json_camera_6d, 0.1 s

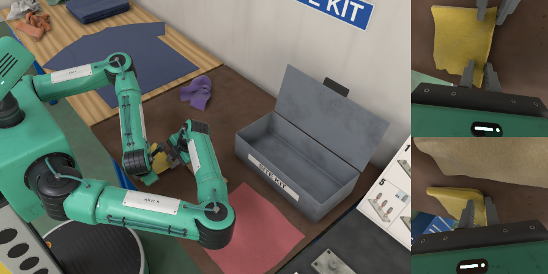R -128 94 1291, -46 54 70, 57 79 -24, 20. L -202 133 1253, 4 27 96, 58 78 -24, 20. Base. Camera 1012, -2 -70 -71
{"right": {"position": [-0.128, 0.094, 1.291], "rotation": [0.684, -0.287, 0.670, 0.566, 0.788, -0.241], "gripper": 0.020}, "left": {"position": [-0.202, 0.133, 1.253], "rotation": [0.816, -0.565, 0.123, 0.577, 0.781, -0.239], "gripper": 0.020}, "base": [0.000, 0.000, 0.000]}

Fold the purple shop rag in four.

{"right": {"position": [-0.126, 0.095, 1.288], "rotation": [0.685, -0.287, 0.669, 0.567, 0.787, -0.242], "gripper": 0.028}, "left": {"position": [-0.199, 0.135, 1.251], "rotation": [0.814, -0.568, 0.117, 0.579, 0.781, -0.234], "gripper": 0.028}, "base": [0.000, 0.000, 0.000]}
